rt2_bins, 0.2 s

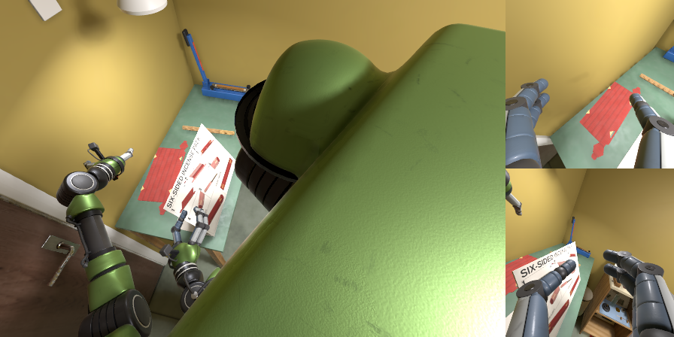R 352 -183 1188, 43 -90 5, -80 -35 49, 40, tips 0 -29 146, 12 28 146, -12 28 146. L 736 -228 1170, 74 -38 -56, -50 -86 -7, 119, tips 0 69 146, 12 -67 147, -12 -67 147. Base. Head -64 58. Camera 97 -61 1809, 22 -48 -85, -90 -44 2

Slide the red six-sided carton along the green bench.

0 125 131 129 127 128 128 174 128 128 128 128 128 128 128 128 128 125 130 130 127 128 128 12 128 128 128 128 128 128 128 128 128 151 167 109 128 128
